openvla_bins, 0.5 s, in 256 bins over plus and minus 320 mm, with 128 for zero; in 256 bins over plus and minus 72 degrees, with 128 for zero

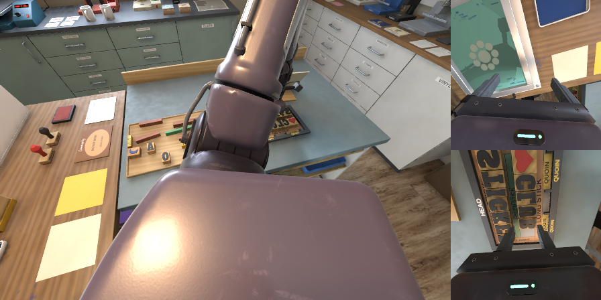R 168 -119 718, 0 60 80, 30 76 -57, 47. L -459 315 246, 0 60 80, 9 -80 60, 110. Base. Head -85 53. Camera 1423, 0 -60 -80

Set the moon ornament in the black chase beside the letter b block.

81 117 132 128 110 104 121 128 128 128 128 128 128 255 128 128 128 128 128
